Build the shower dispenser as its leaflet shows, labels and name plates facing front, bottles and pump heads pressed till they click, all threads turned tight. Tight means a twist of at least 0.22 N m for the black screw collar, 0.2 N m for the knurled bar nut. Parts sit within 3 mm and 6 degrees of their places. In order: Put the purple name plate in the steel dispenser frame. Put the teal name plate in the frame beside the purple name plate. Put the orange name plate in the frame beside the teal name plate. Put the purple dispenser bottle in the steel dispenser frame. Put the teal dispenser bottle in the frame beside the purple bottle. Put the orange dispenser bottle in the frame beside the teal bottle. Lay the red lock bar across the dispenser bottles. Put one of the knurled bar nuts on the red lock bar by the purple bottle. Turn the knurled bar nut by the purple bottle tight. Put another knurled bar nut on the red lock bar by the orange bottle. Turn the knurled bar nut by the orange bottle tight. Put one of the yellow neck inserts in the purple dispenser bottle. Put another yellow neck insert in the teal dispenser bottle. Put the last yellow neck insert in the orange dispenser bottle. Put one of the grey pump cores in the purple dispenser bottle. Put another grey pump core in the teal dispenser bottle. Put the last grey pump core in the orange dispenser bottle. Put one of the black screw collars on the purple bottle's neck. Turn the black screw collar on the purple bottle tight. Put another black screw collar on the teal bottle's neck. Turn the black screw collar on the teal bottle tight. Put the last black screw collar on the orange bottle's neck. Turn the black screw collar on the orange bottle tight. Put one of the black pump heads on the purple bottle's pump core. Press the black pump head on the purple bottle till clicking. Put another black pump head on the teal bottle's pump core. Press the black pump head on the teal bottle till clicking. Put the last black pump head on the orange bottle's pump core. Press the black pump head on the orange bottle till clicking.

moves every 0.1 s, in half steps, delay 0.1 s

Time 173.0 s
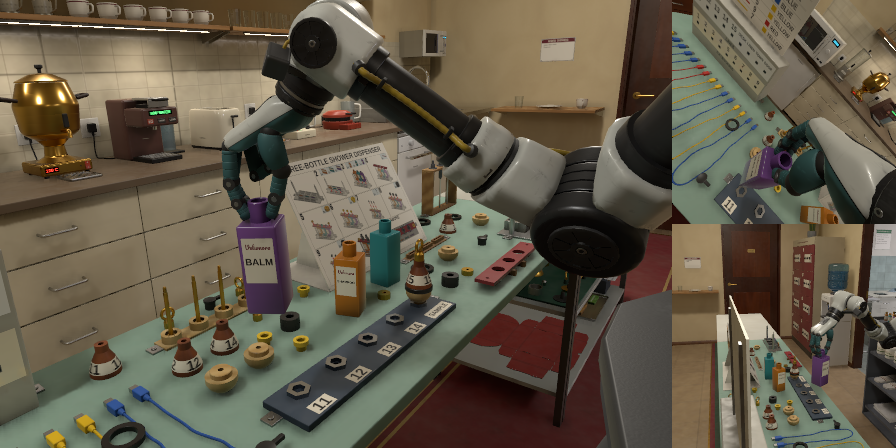C517 R479536398500600501406500533017t515530624i525561626m506563625r490543556l478542551e566528365

R540450520498472500500
R529464514498480500500
R513480506
Rt505531487i495480492m500486493
R497498496500500500500t504525491i496484494m500489495
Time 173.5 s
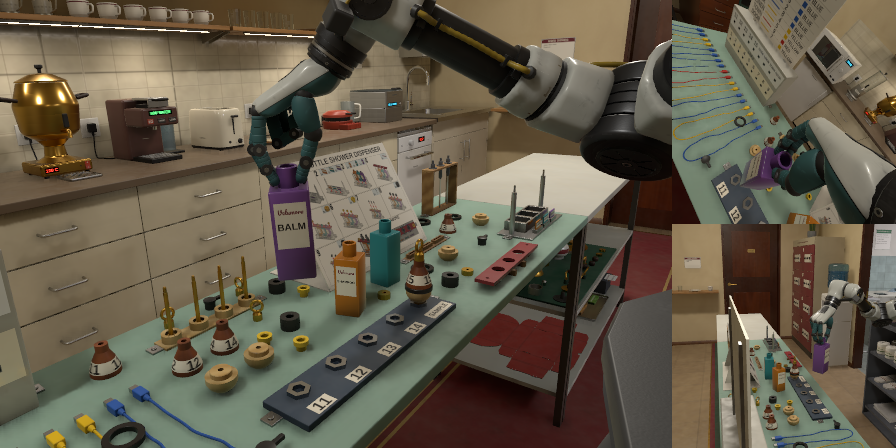C517 R485529401500600500402500519017t515530624i524562626m506563625r490543556l478542551e578514376

R498496498
hold
hold
B500499500
B499497500
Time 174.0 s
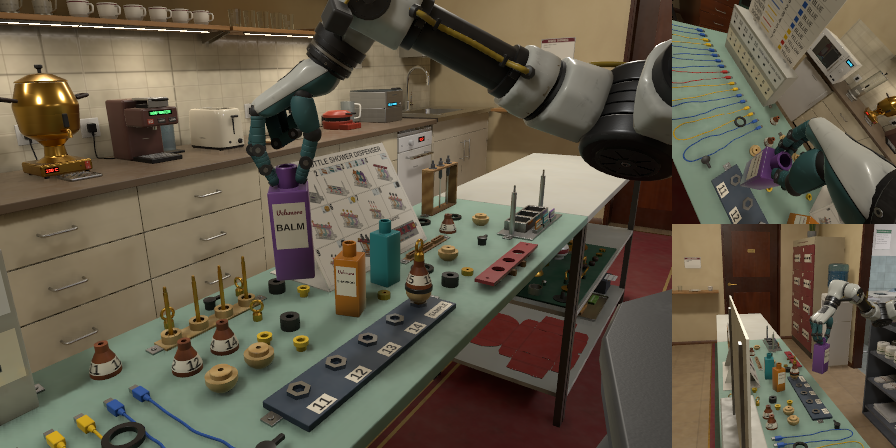C517 R485529401500600500402500519018t515529624i524561626m506563625r490543556l478542551e578514376

B499495500
B499493500
B498490500
B497488500
B497486500
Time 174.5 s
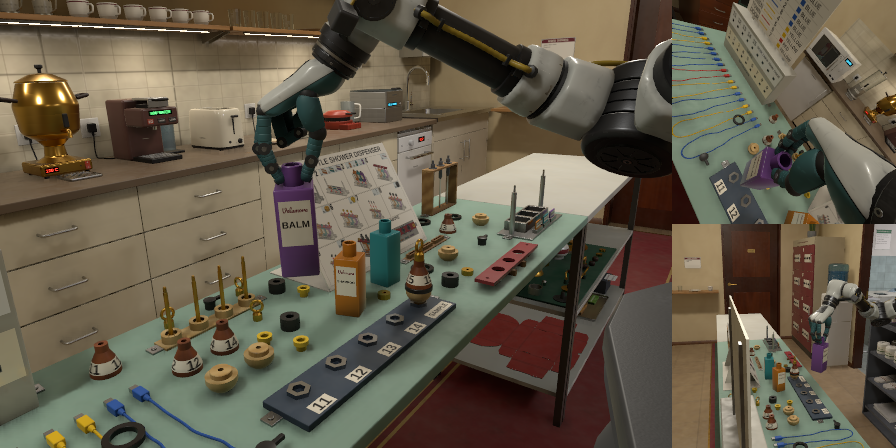C517 R487529405500600500402500519018t515529624i524561626m506563625r490543556l478542551e580514379

B497484499
B497482499
B496480500
B496477500
B495476499
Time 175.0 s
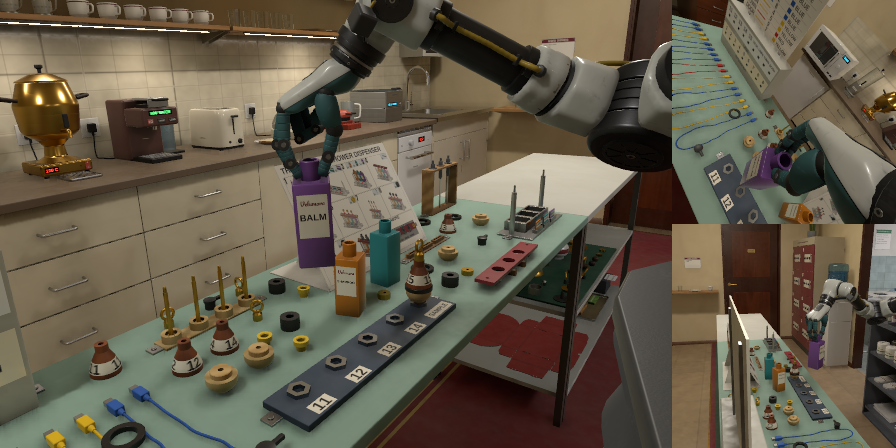C517 R493529413500600500402500519018t515529624i524561626m506563625r490543556l478542551e586514387

B495474499
B494472500
R499496496 B494470500
B494468499
B494467499
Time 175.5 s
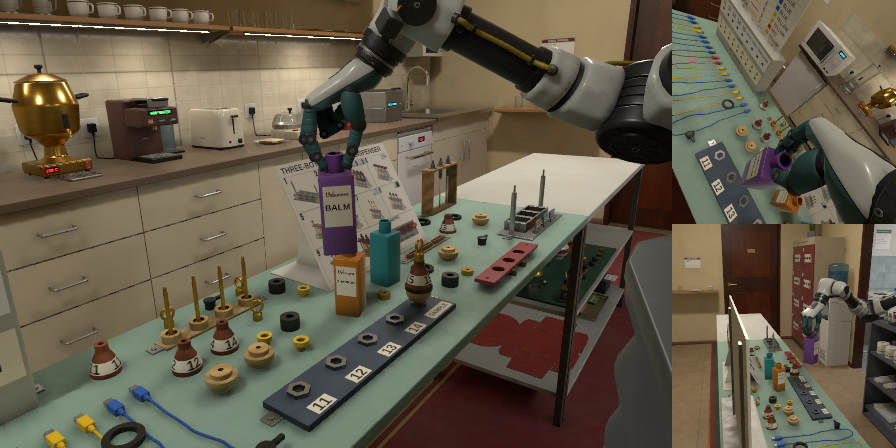C517 R501529426500600500402500519018t515529624i524561626m506563625r490543556l478542551e595514400

B493465499
B492464500
B492462499
B492460499
B493460499
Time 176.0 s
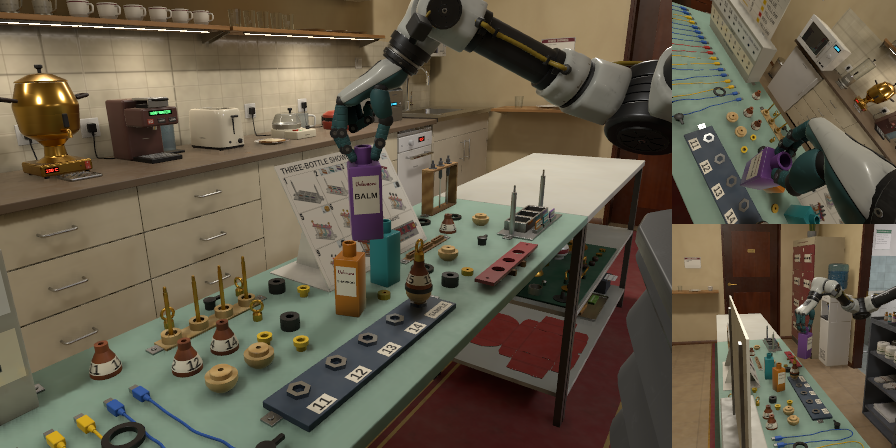C517 R513529442500600500402500519018t515529624i524561626m506563625r490543556l478542551e606514416

B492458500
B491456499
B491456499
B491454499
B491453499
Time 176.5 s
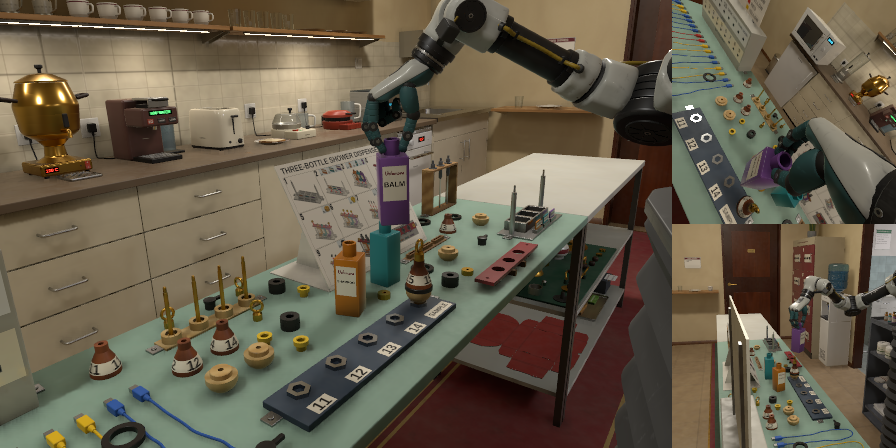C517 R526529461500600500402500520018t515529624i524561626m506563625r490543556l478542551e619514435

B491453499
B491452499
B490452499
B490451499
B490450499
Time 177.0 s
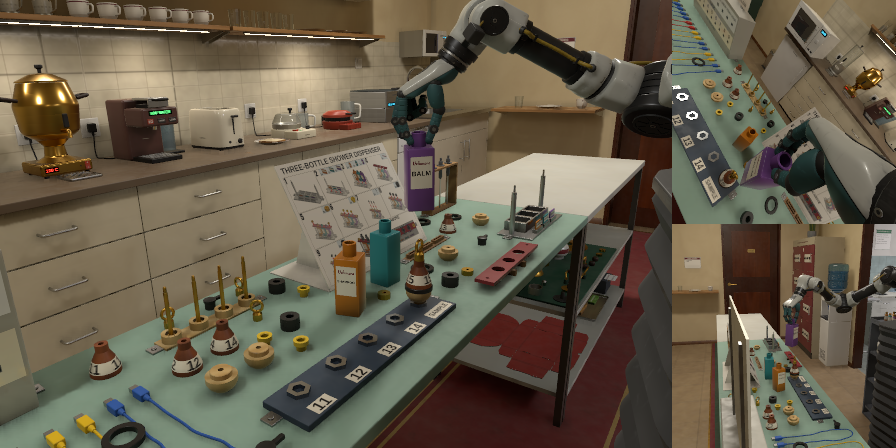C517 R541529482500600500402500520018t515529624i524561626m506563625r490543556l478542551e634514456

B491450499
B490450499
B490450500
B490450500
B490449499
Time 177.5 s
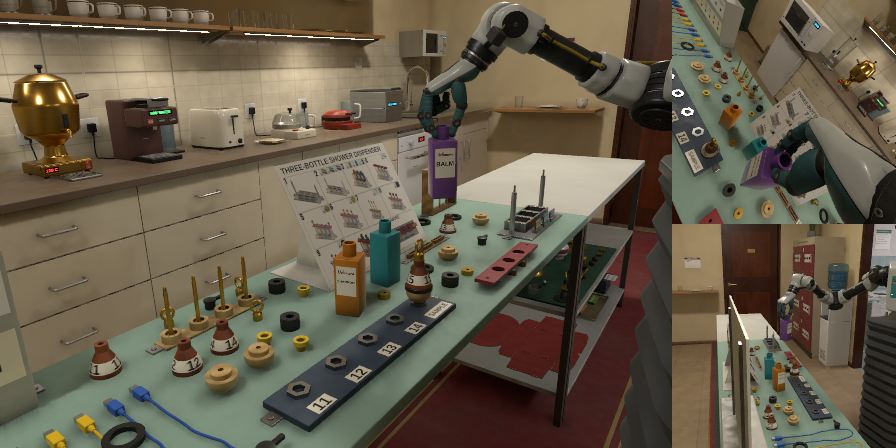C517 R557529505500600500402500520018t515529624i524561626m506563625r490543556l478542551e650514478

B490450498
B490449499
B491451499
B490451499
B490452499
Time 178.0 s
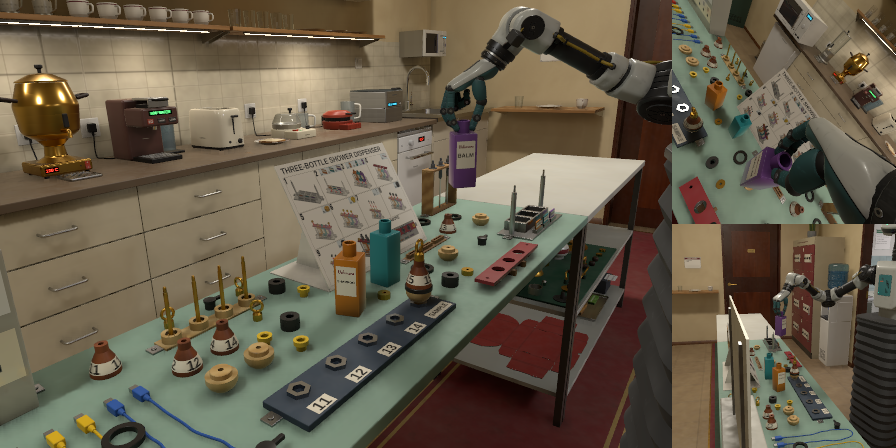C517 R573530527500600500402500521018t515529624i524561626m506563625r490543556l478542551e665514499

B491452499
B491453499
B491453499
B491455500
B491455499
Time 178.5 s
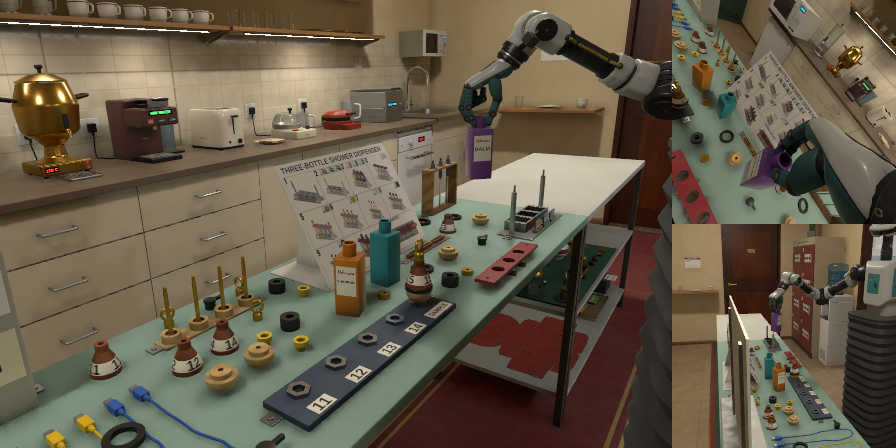C517 R588529547500600500402500521018t515529624i524561626m506563625r490543556l478542551e680514520

B491456499
B492458499
B492459500
B492459499
B492461499
